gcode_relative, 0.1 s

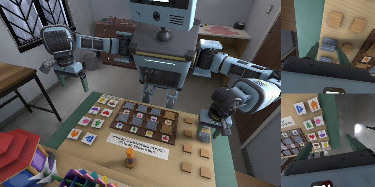R 486 -331 1047, 0 0 -100, 0 -100 0, 110. L 447 288 902, 0 0 -100, -2 -100 0, 58. Base. Camera 880 101 1434, -74 -22 -64, -30 95 2

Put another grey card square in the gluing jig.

T2 G91 G1 X-0.1 Y-0.5 Z-4.2
